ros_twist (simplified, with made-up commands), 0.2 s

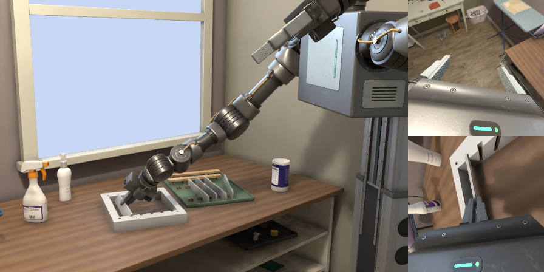R 691 -360 40, 57 -42 -71, -81 -13 -57, 5. L 474 496 610, 79 7 -61, -9 -97 -23, 110. Base. Camera 742 1266 630, -20 -96 -21, -98 20 1

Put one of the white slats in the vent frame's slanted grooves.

right_twist: {linear: {x: 0.009, y: 0.004, z: -0.018}, angular: {x: -0.05, y: -0.01, z: -0.04}}
right_gripper: {position: 0.000}
left_twist: {linear: {x: 0.000, y: 0.000, z: 0.000}, angular: {x: 0.00, y: 0.00, z: 0.00}}
left_gripper: {position: 0.110}
cmd_vel: {linear: {x: 0.000, y: 0.000}, angular: {z: 0.00}}
